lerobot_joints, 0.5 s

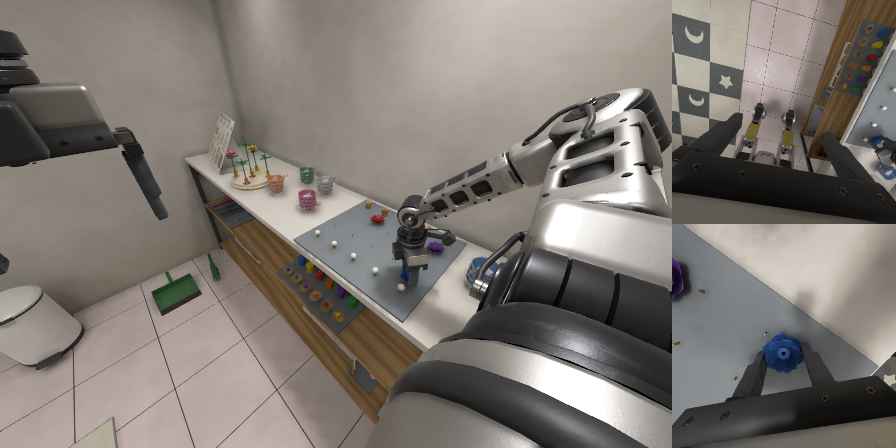R joints -5 105 -36 107 -91 53 147, 263 -513 28, -9 -10 -99, -73 68 0, 47. L joints 125 9 -95 79 124 -97 71, 404 -14 370, 0 0 -100, 0 -100 0, 110. Torso joints 411. Base. Head -45 35. Camera 102 -63 502, 58 -58 -57, -71 -71 0
{"right_j1.pos": -5.2, "right_j2.pos": 105.4, "right_j3.pos": -35.9, "right_j4.pos": 107.3, "right_j5.pos": -90.8, "right_j6.pos": 53.2, "right_j7.pos": 147.4, "right_grip.pos": 43, "left_j1.pos": 125.0, "left_j2.pos": 9.1, "left_j3.pos": -95.2, "left_j4.pos": 79.4, "left_j5.pos": 123.9, "left_j6.pos": -96.9, "left_j7.pos": 70.9, "left_grip.pos": 100, "t1.pos": 411.1, "forward.pos": 0.0, "left.pos": 0.0, "turn_left.pos": 0.0, "pan.pos": -45.0, "tilt.pos": 34.9}

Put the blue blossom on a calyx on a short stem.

{"right_j1.pos": -2.2, "right_j2.pos": 108.7, "right_j3.pos": -25.6, "right_j4.pos": 102.6, "right_j5.pos": -81.4, "right_j6.pos": 65.8, "right_j7.pos": 137.2, "right_grip.pos": 34, "left_j1.pos": 124.9, "left_j2.pos": 9.0, "left_j3.pos": -95.2, "left_j4.pos": 79.4, "left_j5.pos": 123.9, "left_j6.pos": -96.9, "left_j7.pos": 70.9, "left_grip.pos": 100, "t1.pos": 411.1, "forward.pos": 0.0, "left.pos": 0.0, "turn_left.pos": 0.0, "pan.pos": -45.0, "tilt.pos": 34.9}
